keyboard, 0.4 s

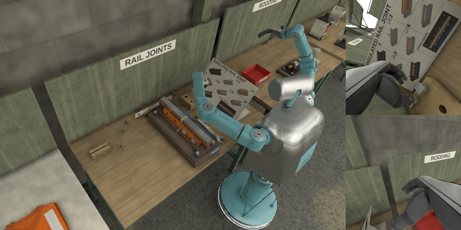R 665 847 1502, -71 71 0, 0 0 100, 83, tips 15 -2 124, 24 96 125, 6 96 125. L 288 1180 1347, -22 94 26, -77 0 -63, 42, tips 15 -19 124, 24 -75 125, 7 -75 125. Base. Camera 1329, 6 74 67, 100 -8 0

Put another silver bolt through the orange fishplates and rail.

L> d2 f17
